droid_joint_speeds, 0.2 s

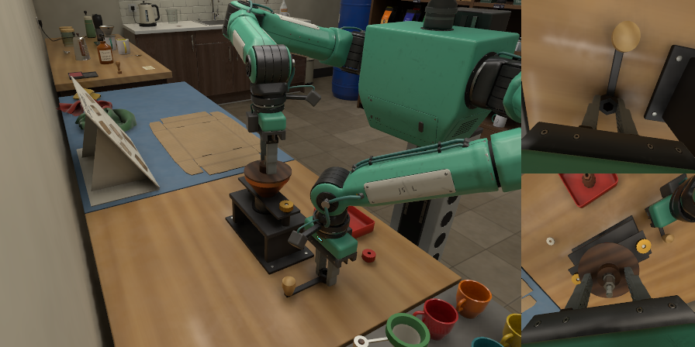R joints 106 14 -101 85 -73 84 92, 601 14 207, -1 1 -100, 39 92 0, 54. L joints 99 37 -120 100 94 -65 55, 577 199 13, -3 0 -100, -8 -100 0, 25. Torso joints 623. Base. Camera 1009 592 568, -49 -73 -48, -83 55 1

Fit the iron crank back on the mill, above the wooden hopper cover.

[0.19, 0.04, 0.14, -0.03, 0.16, 0.22, -0.03, 0.51, 0.07, 0.02, 0.04, 0.04, 0.05, -0.07, 0.00, 1.00, 0.000, 0.000, 0.000, 0.00]
